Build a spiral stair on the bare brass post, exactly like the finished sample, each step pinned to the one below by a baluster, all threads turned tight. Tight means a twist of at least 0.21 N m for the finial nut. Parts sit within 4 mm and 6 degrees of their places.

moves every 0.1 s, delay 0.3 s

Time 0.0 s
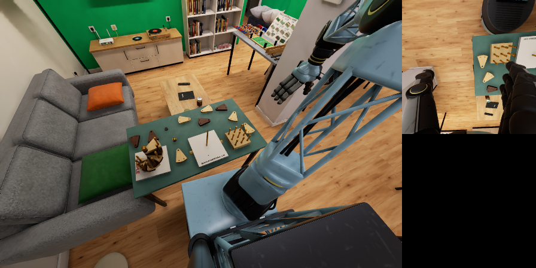C556 R621620400500600500404500474152t500408676i530590678m500590678r470590678e569506307

hold
B495500500
B482500500
B466500500
B454500500
B448500500
B450500501
B458500501
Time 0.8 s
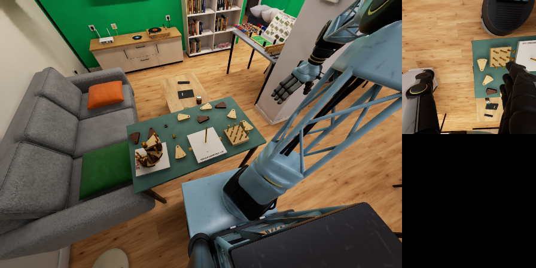C556 R621620400500600499403500474152t500408676i530590678m500590678r470590678e569506310

B472500500
hold
hold
hold
hold
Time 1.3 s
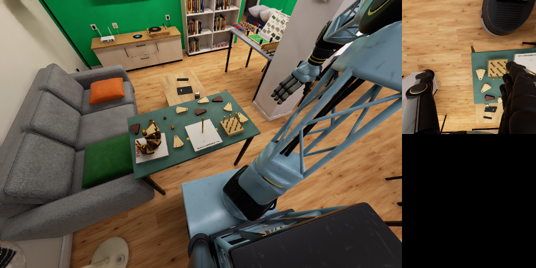C556 R621620400500600500404500474152t500408676i530590678m500590678r470590678e569506308

R487502497500496500500
R472506497500491500500t500504500i500496500m500496500r500496500
R456509495500487500500t500507500i500493500m500493500r500493500
R448510493500484500500t500510500i500490500m500490500r500490500
R443511492500482500500t500510499i500490499m500490499r500490499
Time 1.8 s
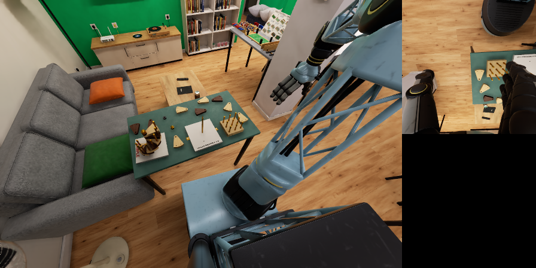C556 R617621399500600500405500470152t500408676i530590678m500590678r470590678e568506307

R440511492500481500500t500509499i500489499m500489499r500489499
R439512491500481501500t500508500i500491500m500491500r500491500
R440513492500481501500t500507500i500496500m500496500r500496500
R440512492500481501500t500499501i500498501m500498501r500498501
R440512492500481501500t500506502i500493501m500493501r500493501
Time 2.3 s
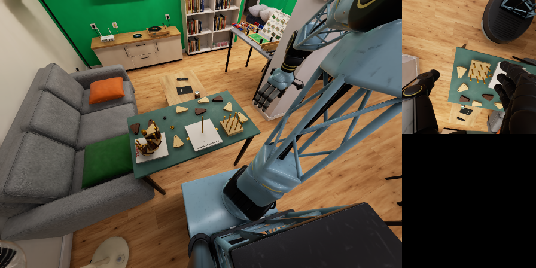C556 R589627396501600500418501443130t500421676i530574678m500574678r470574678e558502301

R440512492500481501500t500498499i500499500m500499500r500499500
R440512492500481501500t500503499
R440512492500482501500t500504500i500499500m500499500r500499500
R440512492500482501500t500514501i500494500m500494500r500494500
R440512492500481501500t500500499i500501500m500501500r500501500
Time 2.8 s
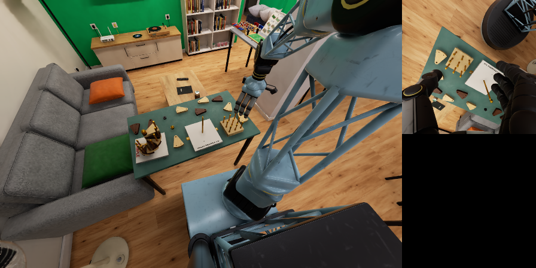C556 R558634391501600500442500418120t500426677i530569679m500569679r470569679e548500296

R441512492500481501500t500498499
R443512492500482501500
R447511493500484501500
R456509494500486501500
R467507495500490501500e503502511
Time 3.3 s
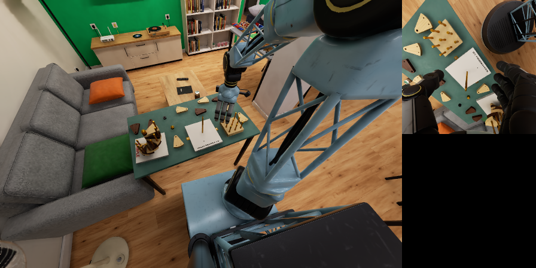C556 R527640386501600500473500404117t500429676i530569679m500569679r470569679e543500296

R482504498500494501500e504502508
hold
hold
hold
R487507497500506500500t500505500i500498500m500498500r500498500
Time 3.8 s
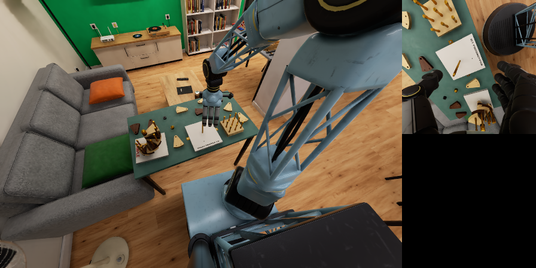C556 R510644384500600500491500400120t500427676i530570678m500570678r470570678e543501301

R474514495499513500500t500509500i500494500m500494500r500494500
R462521494499517500500t500512500i500491500m500491500r500491500
R458525494500520500500t500510500i500489500m500489500r500489500
R457527492500520500500i500489500m500489500r500489500
R457528492500519501500t500504500i500496500m500496500r500496500
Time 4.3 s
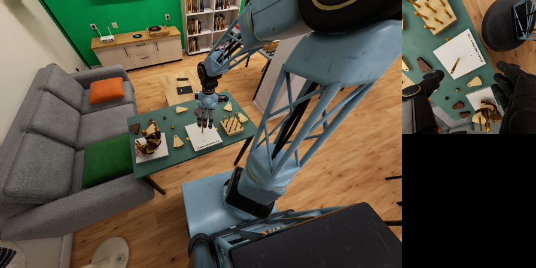C556 R504647382500600500480500402112t500432676i530567678m500567678r470567678e543501304

R459528493500519501500t500504500i500496500m500496500r500496500
R461529493501518501500t500499500
R462531493501518500500t500496500i500500499m500500499r500500499
R463532493500517500500t500499500i500498500m500498500r500498500e474516532
R465534494500517501500t500504500i500499500m500499500r500499500e472519532
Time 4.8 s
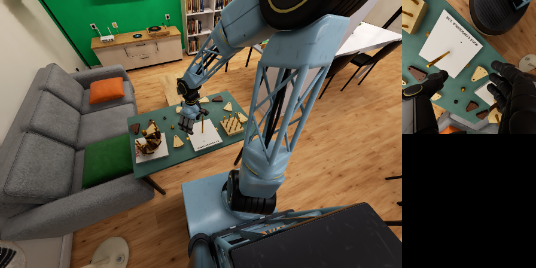C556 R481662379500600500447500415093t500441676i530557678m500557678r470557678e537507321

R466536494500516501500t500511500i500495500m500495500r500495500e468519528
R468540493501515501500t500503500i500499500m500499500r500499500e462522526
R470547495501513500500t500505500i500497500m500497500r500497500e456526526
R476549496500511500500t500498500i500502500m500502500r500502500e455528525
R485544497500507501500e463525520
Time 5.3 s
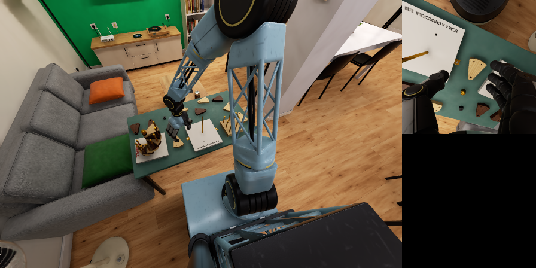C556 R463680375500600499424500435086t500444676i530553678m500553678r470553678e522516338

R493532498501504501500i500502500m500502500r500502500e475518513
R499516500e488509505
Re496502500
hold
hold
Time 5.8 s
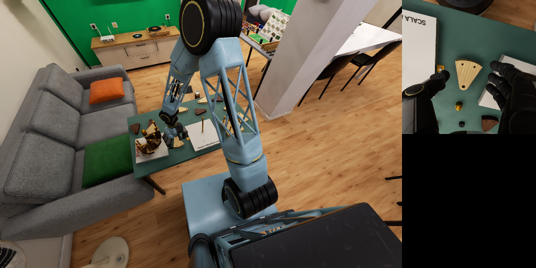C556 R454701373500600500415500447088t500444676i530554678m500554678r470554678e502529349

R500512501500499500500
R501524502
R501528502
R500522501
R500512499
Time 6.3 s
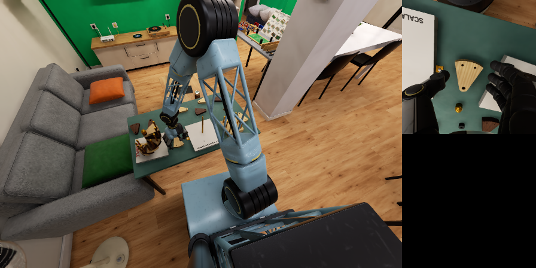C556 R454704374500600500416500446088t500443676i530554678m500554678r470554678e500530351

hold
hold
R501500500
Rt500501500i500498500m500498500r500498500
Rt500505500i500495500m500495500r500495500
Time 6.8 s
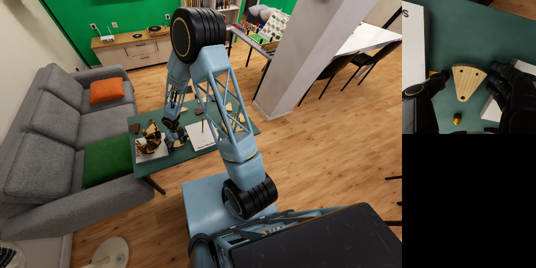C556 R454712374500600500416500447088t500443676i530554678m500554678r470554678e495536355

Rt500508500i500491500m500491500r500491500
Rt500511500i500489500m500489500r500489500
Rt500511500i500488500m500488500r500488500
Rt500512500i500488500m500488500r500488500
Rt500500499i500488500m500501500r500488500
Ri500488500m500503500r500488500
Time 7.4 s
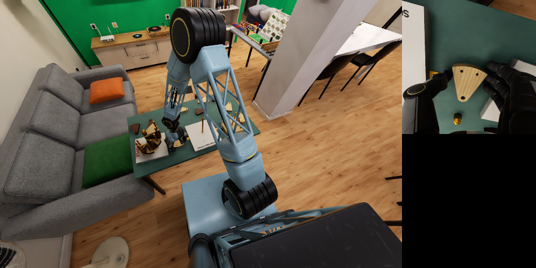C556 R454712374500600500416500446071t500451676i530546678m500546678r470545678e495536354

Ri500488500r500488500
Rt500506499i500499499m500496499r500499499
Rt500517498i500498499m500490499r500498499
Rt500527495i500495498m500485498r500494498
Rt500527494i500490497m500484498r500490497
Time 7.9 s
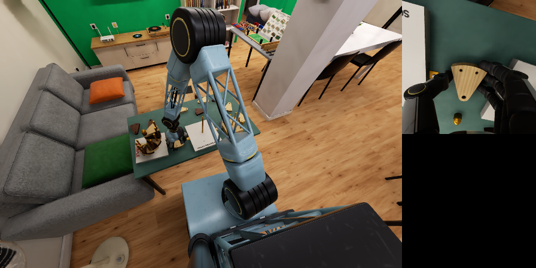C556 R454712374500600500416500446068t500453675i530529678m500544678r470529678e495536354

Rt500527493i500487496m500480496r500487496
Rm500478496r500486496
Ri500489497
hold
R500498500
R500489500
R502477500
R510464502
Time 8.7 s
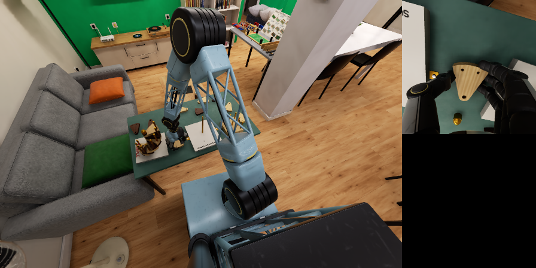C556 R454712374500600500416500446062t500459675i530528677m500544678r470530677e495536355

R521455504
R530450507
R536450507
R539452508499501500500
R540454508
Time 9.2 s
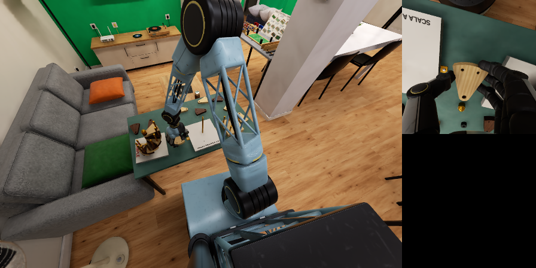C556 R458698375500600500416500446062t500459675i530528677m500544678r470530677e505527349

R542455510499501500500i500491498e533474460
R544456510499501500500e527476457
R546458509
R548461510499501500500
R546469510
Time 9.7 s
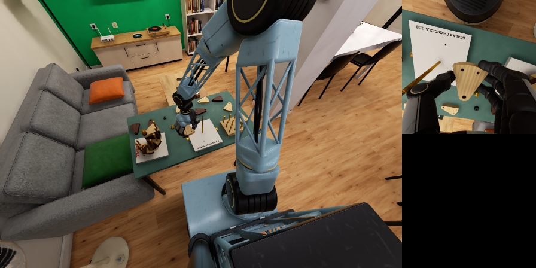C556 R478674379500600500415500447062t500459675i530528677m500544678r470529677e528512332

R541480509500501500500
R529496506
R517508504
R506509502
hold
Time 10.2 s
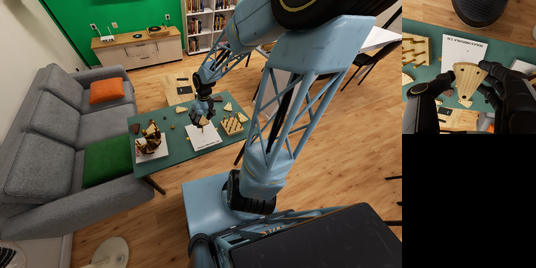C556 R501656384499600500414499448062t500459675i530528677m500544678r470529677e539504313

hold
hold
R501504501
R501508501500501500500
R500512500
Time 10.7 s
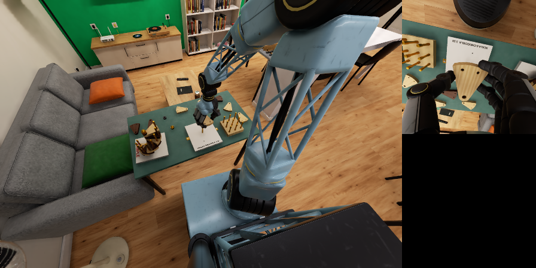C556 R505659385499600500414499449062t500459675i530528677m500544678r470529677e540504315

R500513500
R500513499
R500511500
R500507500
hold
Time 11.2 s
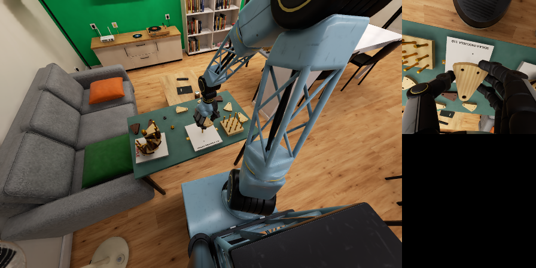C556 R505663385499600499414499449062t500459675i530528677m500544678r470529677e540506319

hold
hold
R500512500498500499500
R500524501498500498500
R500535501
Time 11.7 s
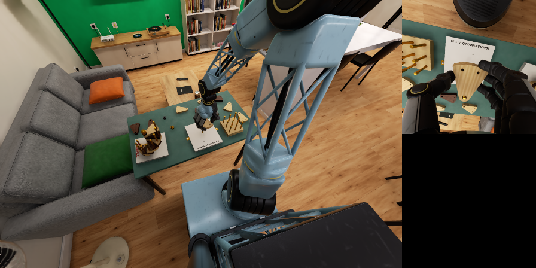C556 R505666385499600500414499449062t500459675i530529677m500544678r470530677e540507322

R500538500
R501540500500501500500
R501541500
R501540500
R501539500
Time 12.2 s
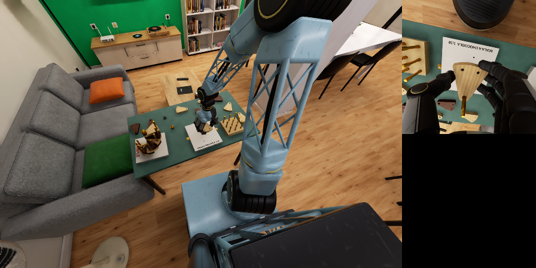C556 R505679385501600498414499449062t500459675i530528677m500544678r470529677e538512335

R501537500i500492499
R501533500
R501524500
R501516500
R501507500
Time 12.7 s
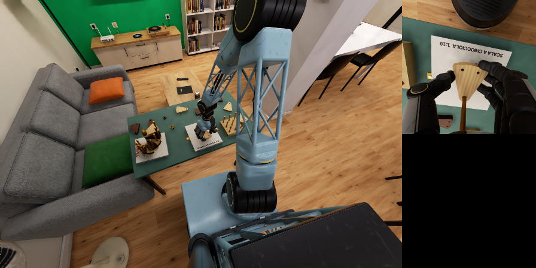C556 R505700385500600497414499449062t500459675i530529677m500544678r470530677e532524352

R501502500
hold
hold
Rt500513497i500496499m500489498r500493498
Rt500501500i500499500m500499500r500499500
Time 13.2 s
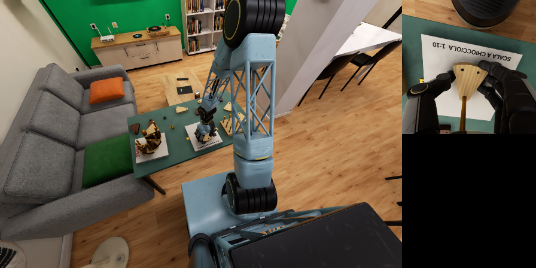C556 R505707385500600498414499449062t500459675i530529678m500544678r470530677e528529358

Rt500499500i500501500m500501500r500501500
hold
R500500500500500500500t500499500i500501500m500501500r500501500
Ri500502500
Rt500498500i500503500m500501500r500502500
Rm500501500
R500496501i500502500m500501500
R500488501
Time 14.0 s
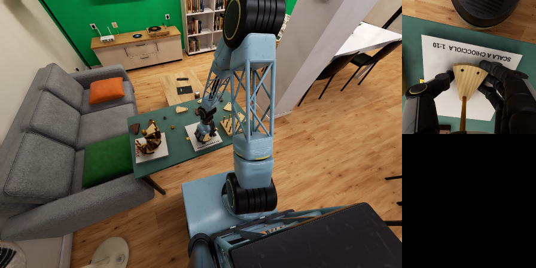C556 R505707385500600498414499449068t500456676i530531678m500547678r470532678e528529358

R500483500t500501500
R500482500t500502500i500499500m500499500
R500487500i500502500m500498500r500503500
R500493500t500502500i500506500m500497500r500507500
Ri500507500m500497500
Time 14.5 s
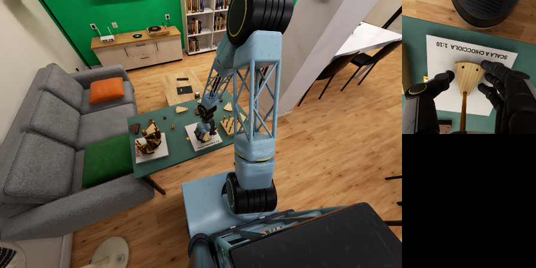C556 R505703385500600498414499449069t500455676i530533678m500547678r470534678e530526355

Ri500506500m500497500
Rm500497500
R500493500t500497500i500505500m500501500r500505500
R500480500t500493500i500508500m500505500r500508500
R500462500t500490500i500511500m500509500r500511500
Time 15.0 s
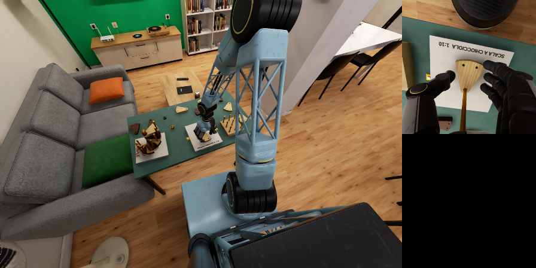C556 R505700385500600498414499449064t500457676i530540678m500544678r470540678e532524352

R500448500t500488500i500512500m500511500r500512500
R498440501t500487500i500512500m500512500r500512500
R493437504t500488500i500511500m500510500r500510500
R484441510t500492500i500507500
R472450517
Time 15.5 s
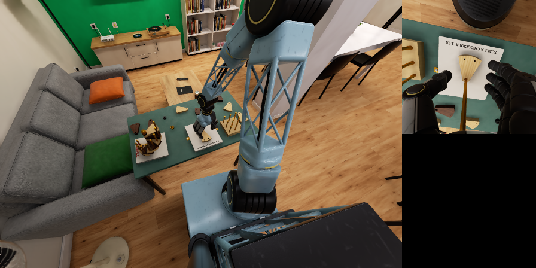C556 R505683385501600498414500449082t500447676i530552678m500553678r470552678e537516341

R460463523499499500500
R450478527
R444492529500498500500
R441504528
R441512525
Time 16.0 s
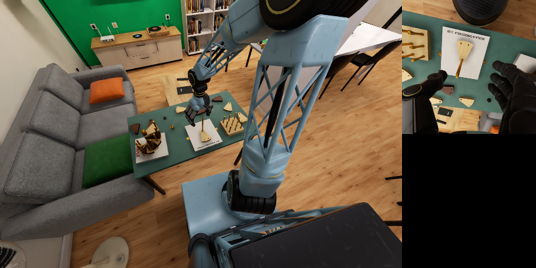C556 R492657393501600498414500449099t500438676i530560678m500560678r470560678e538508324

R442518522501499500500
R442522520501498501500
R442525517
R443527515501499501500
R443530512
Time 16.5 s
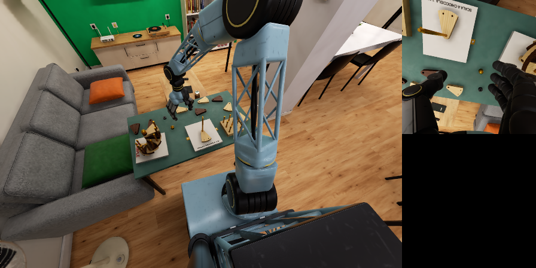C556 R462661406501600498415500447100t500438676i530560678m500560678r470560678e526518342

R443531510502498501500
R444533508
R445534507
R446535505501499501500
R447536503501498501500
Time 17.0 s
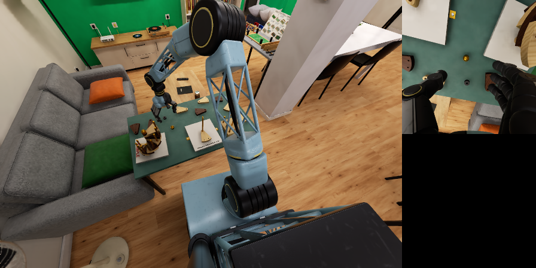C556 R432676412501600498417500445100t500438676i530560678m500560678r470560678e507534358

R448537501
R456534501502499501500
R468528500
R482517499
R492508500
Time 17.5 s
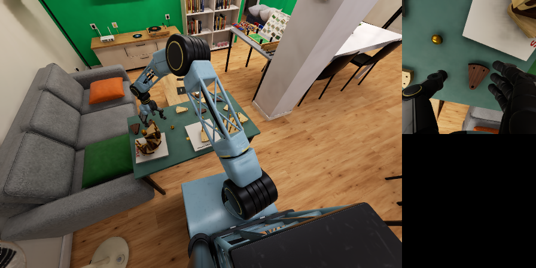C556 R405694414501600498418500443100t500438676i530560678m500560678r470560678e486555367

hold
hold
hold
R499513500500502500500t500506500i500497500m500497500r500496500
R498525500500504500500t500509500i500494500m500494500r500492500
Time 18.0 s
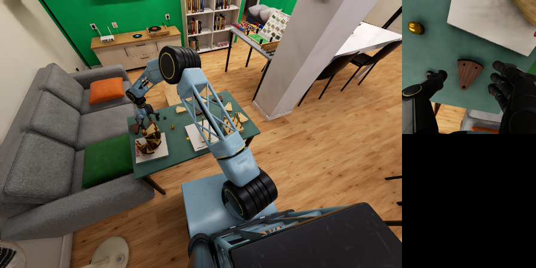C556 R398700414500600500418500443100t500438676i530560678m500560678r470560678e478563368

R498530500t500512500i500490500m500491500r500489500
R499522501t500509500i500489500m500489500r500488500
R500512500t500506500i500488500m500489500r500488500
Rt500506500i500488500m500488500r500488500
Rt500508500i500488500m500488500r500488500
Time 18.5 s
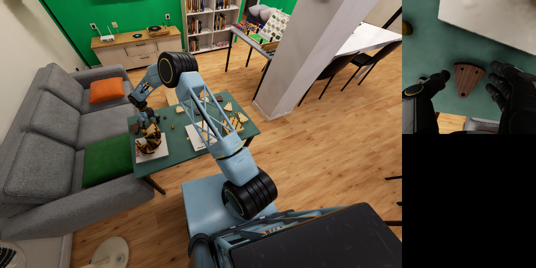C556 R397710414500600500416500446085t500446676i530553678m500554678r470552678e476568369

R501500500t500510500i500488500m500488500r500488500
Rt500499500i500488500m500500499r500488500
Ri500488500r500488500
Rt500505499i500499499m500496499r500499500
Rt500518497i500499499m500490499r500498499
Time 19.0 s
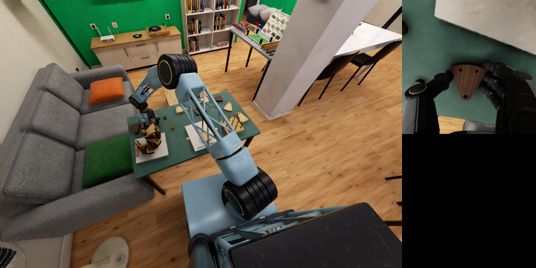C556 R397712414500600500416500446063t500454676i530537678m500541679r470535678e475570370

Rt500529494i500497498m500485498r500495498
R500500500t500529493i500492497m500484497r500491497
Rt500527493i500488497m500480496r500488496
Rm500478496r500487496
hold
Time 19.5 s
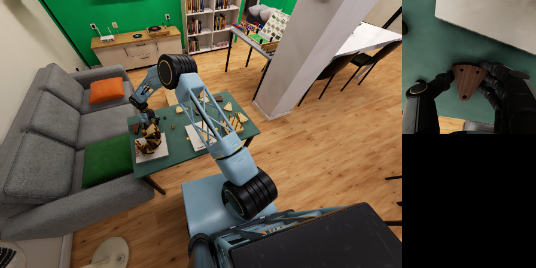C556 R397712414500600500416500446062t500458675i530532678m500543678r470530678e475570370

Ri500490498
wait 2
R500489500
R503477500
R514467501500499500500
R527464501500498500500
R540463502500496500500
R549462500500495500500
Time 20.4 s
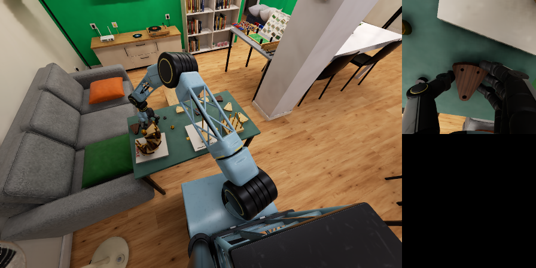C556 R398708414500600500416500446061t500459675i530531677m500543678r470529677e476567369

R555464499499495500500
R556466498499495499500
R557468497499494499500
R557469495499494499500
R558469493499494500500
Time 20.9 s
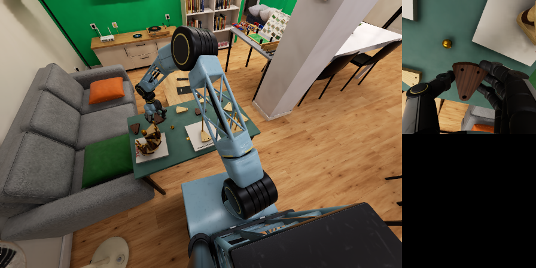C556 R418689414499600501420500440061t500459675i530531677m500543678r470529677e494547365

R558471491499494500500
R558472488499494499500
R558473487499494499500
R557474485499494500500
R558475484499494500500
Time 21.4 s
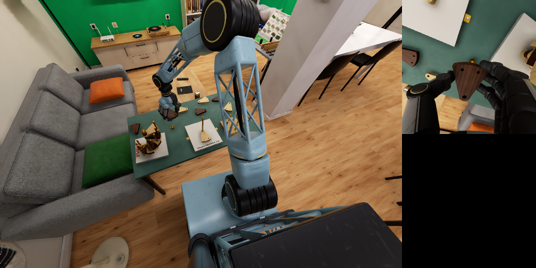C556 R447673412499600501427500432061t500459675i530531677m500543678r470529677e517529356

R558477482499494499500
R558479479498494499500
R558482477498494499500
R558485475499494500500
R554492474499494500500
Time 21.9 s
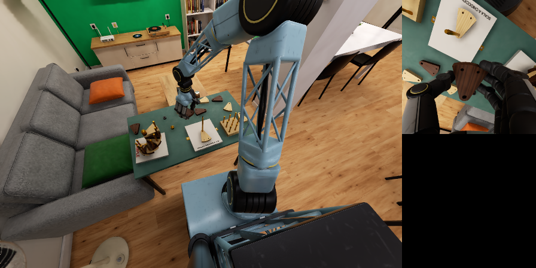C556 R477660404499600500434500424061t500459675i530531677m500543678r470529677e536515339

R549499475499494500500
R534509483
R519515490499498499500
R507512496
Ri500491498m500477495r500488497
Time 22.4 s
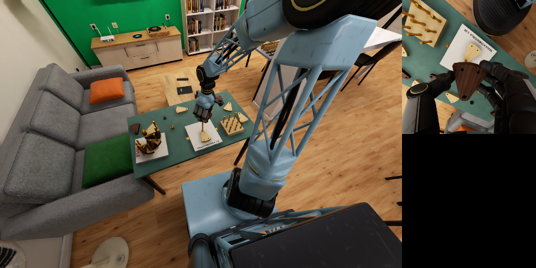C556 R505655391499600499443499418061t500459675i530531677m500543678r470529677e546506319

hold
hold
R500504502
R500508501
R500512501
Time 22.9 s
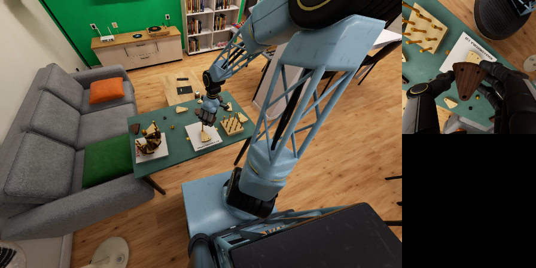C556 R510659389500600499445499417061t500459675i530531677m500543678r470529677e548506319

R500513500
R500513500
R500511500
R500507500
hold
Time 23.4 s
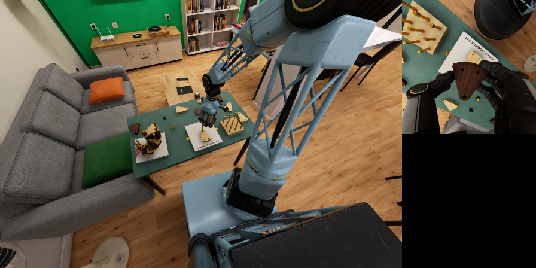C556 R511663389500600498445499417061t500459675i530531677m500543678r470529677e548508323

R500500500
hold
R500502500
R500513500
R500527500500501499500
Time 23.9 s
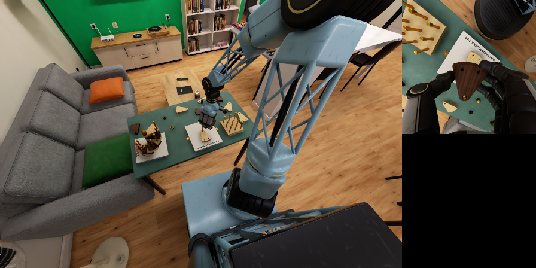C556 R510666389500600498445499417061t500459675i530531678m500543678r470529678e548509326

R499538501
R500541501
R500543500
R500543500
R500542500
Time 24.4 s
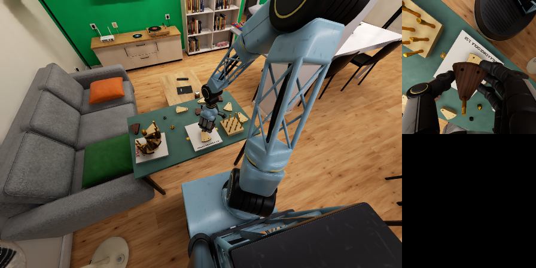C556 R510678389501600498444499417061t500459675i530531678m500543678r470529678e548513335

R500538500
R500528500
R501518500
R501508500
hold
